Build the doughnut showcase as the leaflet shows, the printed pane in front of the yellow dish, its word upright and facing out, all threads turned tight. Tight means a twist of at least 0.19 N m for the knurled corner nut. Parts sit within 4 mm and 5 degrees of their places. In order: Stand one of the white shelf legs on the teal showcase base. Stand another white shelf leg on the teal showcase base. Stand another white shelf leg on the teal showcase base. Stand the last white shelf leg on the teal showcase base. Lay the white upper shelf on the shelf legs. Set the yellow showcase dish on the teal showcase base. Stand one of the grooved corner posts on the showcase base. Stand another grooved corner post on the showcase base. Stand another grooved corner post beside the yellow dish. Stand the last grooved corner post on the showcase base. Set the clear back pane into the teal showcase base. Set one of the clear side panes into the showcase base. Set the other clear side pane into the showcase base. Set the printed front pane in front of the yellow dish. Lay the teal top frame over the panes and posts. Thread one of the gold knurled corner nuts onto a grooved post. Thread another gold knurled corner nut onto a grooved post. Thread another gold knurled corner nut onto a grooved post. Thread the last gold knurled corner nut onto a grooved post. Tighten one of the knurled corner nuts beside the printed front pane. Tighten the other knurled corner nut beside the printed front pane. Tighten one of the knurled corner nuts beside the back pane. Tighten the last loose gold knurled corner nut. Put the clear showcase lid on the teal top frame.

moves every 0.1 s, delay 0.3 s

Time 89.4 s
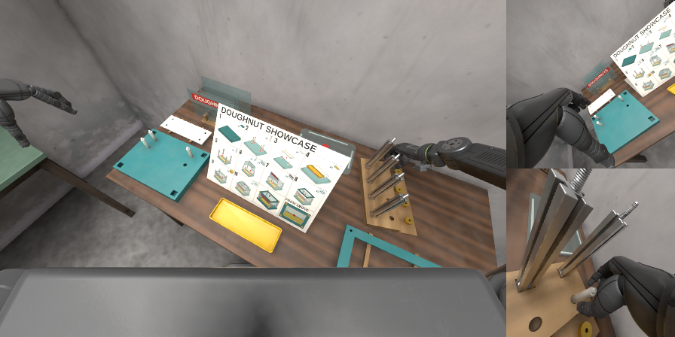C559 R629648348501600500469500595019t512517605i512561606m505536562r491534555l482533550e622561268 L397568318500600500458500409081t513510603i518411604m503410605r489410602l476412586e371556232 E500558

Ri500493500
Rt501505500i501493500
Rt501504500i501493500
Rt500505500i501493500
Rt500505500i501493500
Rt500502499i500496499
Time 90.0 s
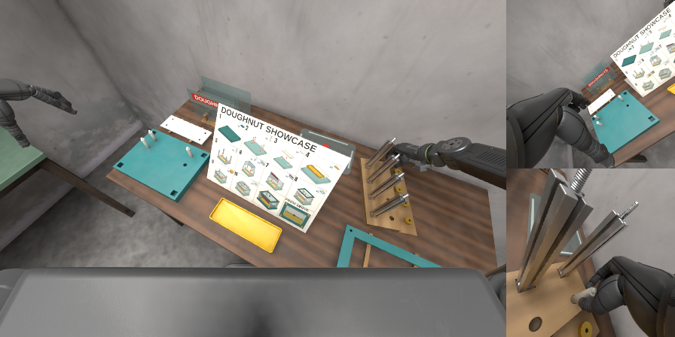C559 R629648348501600500469500595007t513524605i513552606m505536562r491534555l482533550e622561268 L397568318500600500458500409081t513510603i518411604m503410605r489410602l476412586e371556232 E500558

Rt501506498i501492497m500500499r500500499l500500499
Rt501507497m500500497r500500497l500500498
R500494499t501510497i501492497
R499485499t501509498m500500497l501500498
R499473499m500500497r500500498l501501498
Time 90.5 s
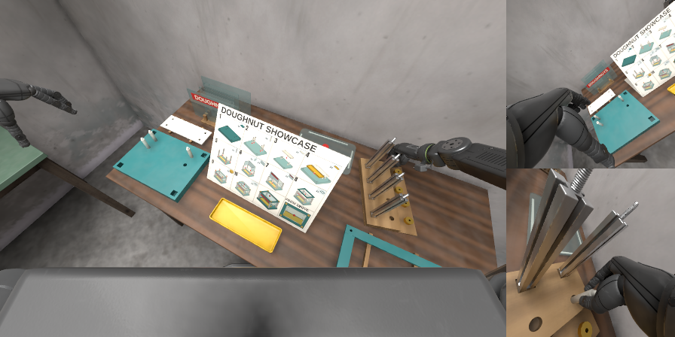C559 R629648348501600500469500595003t513526605i513547606m505536561r491534555l482533549e622561268 L397568318500600500458500409081t513510603i518411604m503410605r489410602l476412586e371556232 E500558

R499460499i502491497r500500498
R499449499m500500497r500500498l500500498
R499439499r500501498l500500498
R499433499i501491497
R500429499m500501499l500501499
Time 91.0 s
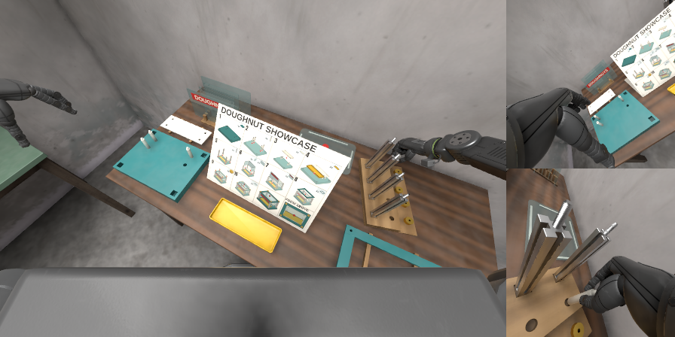C559 R629639348501600500469500595002t513527605i514547606m505537557r492534551l483533546e623557266 L397568318500600500458500409081t513510603i518411604m503410605r489410602l476412586e371556232 E500558

R500428499
R500428499r500501499
R500428499
R500427499
R495430499
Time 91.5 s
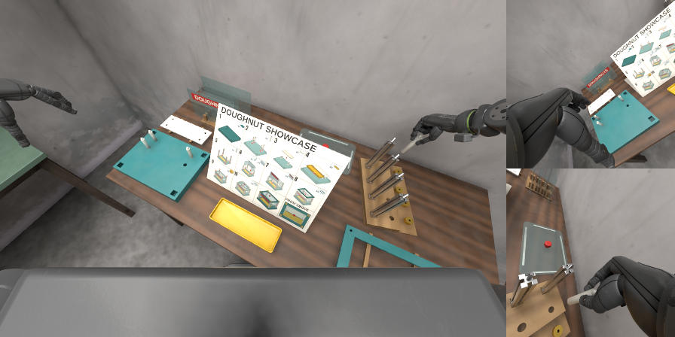C559 R629612348501600500469500595002t513527605i514547606m505537555r492535549l482534544e627549256 L397568318500600500458500409081t513510603i518411604m503410605r489410602l476412586e371556232 E500558

R487435497
R471447495
R454463492
R440477490
R433487489
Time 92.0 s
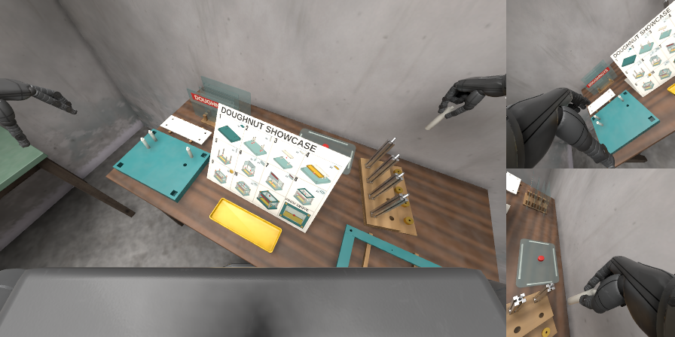C559 R627584348501600500469500595002t513527605i514547606m505538555r492535549l482534544e628545253 L397568318500600500458500409081t513510603i518411604m503410605r489410602l476412586e371556232 E500558

R430491489
R429494489e498494506
R428495489e497491511
R428496488t502509497e496488515
R429497488
